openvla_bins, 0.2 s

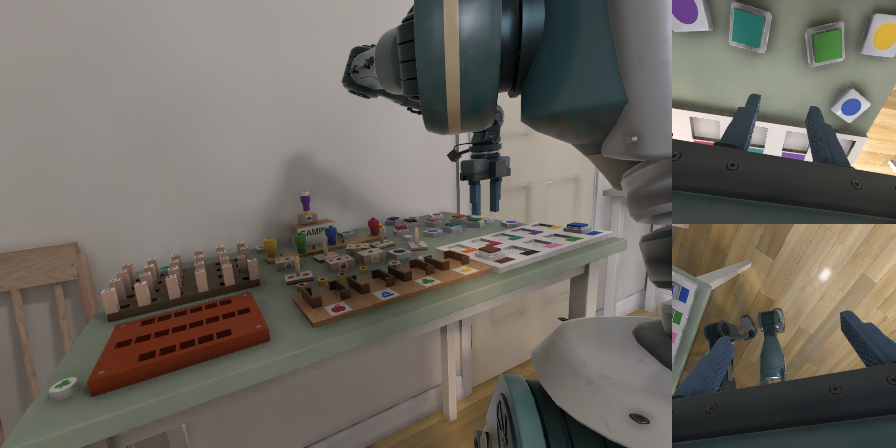R 712 -197 492, 10 98 20, 93 -2 -37, 110. L 364 -38 765, 10 97 20, 92 -17 34, 48. Base. Camera 211, -10 -98 -20

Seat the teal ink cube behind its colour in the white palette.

128 128 128 128 128 128 255 101 129 146 128 130 128 111 128 128 128
